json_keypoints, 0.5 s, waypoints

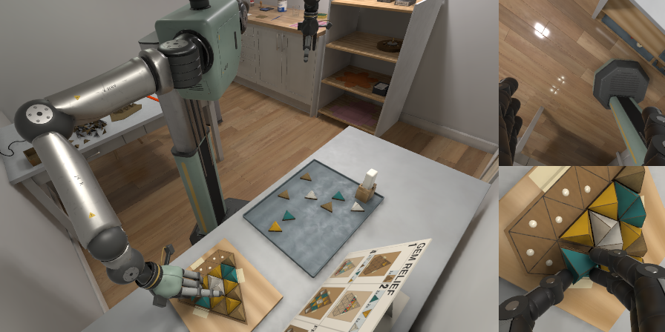R 180 -648 911, 39 19 -90, 86 29 43, 16, tips 0 -18 145, 23 17 146, 0 15 146, -23 91 139. L 367 422 1196, 0 0 -100, 0 -100 0, 126, tips 0 76 145, 23 -74 147, 0 -74 147, -23 -74 147. Base. Camera 465 -870 1653, -24 69 -68, 96 26 -7
{"right": {"points": [134.1, -670.8, 1019.5, 164.9, -653.2, 903.5, 195.8, -642.9, 918.8], "thumb": [0.0, -18.3, 144.9], "index": [23.0, 17.1, 146.4], "middle": [0.0, 15.4, 146.4], "ring": [-23.0, 90.5, 138.9]}, "left": {"points": [366.7, 422.5, 1315.6, 366.6, 349.4, 1195.7, 366.6, 495.5, 1195.6], "thumb": [0.0, 75.7, 144.9], "index": [23.0, -74.0, 146.6], "middle": [0.0, -74.0, 146.6], "ring": [-23.0, -74.0, 146.6]}, "base": [0.0, 0.0, 0.000]}

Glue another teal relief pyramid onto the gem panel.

{"right": {"points": [133.4, -668.7, 1001.1, 164.0, -652.7, 884.6, 196.3, -642.3, 900.6], "thumb": [0.0, -19.3, 144.9], "index": [23.0, 18.1, 146.4], "middle": [0.0, 16.4, 146.4], "ring": [-23.0, 91.6, 138.4]}, "left": {"points": [366.7, 422.4, 1314.4, 366.5, 349.1, 1194.5, 366.4, 495.2, 1194.2]}, "base": [0.0, 0.1, 0.000]}
